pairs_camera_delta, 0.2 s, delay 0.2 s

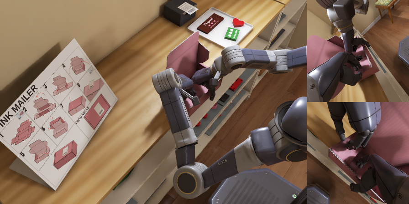R 192 -28 1284, 14 69 71, -85 -28 44, 62, tips 15 8 124, 24 86 126, 8 83 127, -10 41 66, -21 39 60. L 101 -12 1209, -9 55 83, -61 63 -48, 9, tips 16 -39 121, 23 -63 125, 6 -62 124, -10 -41 61, -22 -40 55. Base. Camera 1816, 1 -62 -79

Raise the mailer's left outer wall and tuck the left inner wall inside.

R: position x=+4 y=+8 z=+5 rotation rx=-1.9 ry=+1.8 rz=-1.6 grip=+1 thumb thumb_x=+0 thumb_y=+0 thumb_z=+0 index index_x=+0 index_y=+0 index_z=+0 middle middle_x=-1 middle_y=+3 middle_z=-1 ring ring_x=+0 ring_y=+0 ring_z=+0 little little_x=+0 little_y=+0 little_z=+0 | L: position x=-3 y=-1 z=-5 rotation rx=-0.1 ry=+0.1 rz=-0.3 grip=+7 thumb thumb_x=-1 thumb_y=+7 thumb_z=+2 index index_x=+0 index_y=-2 index_z=+0 middle middle_x=+0 middle_y=-3 middle_z=+1 ring ring_x=+0 ring_y=+0 ring_z=+1 little little_x=+1 little_y=+0 little_z=+2 | base forward=+0 left=+0 turn_left=+0.0
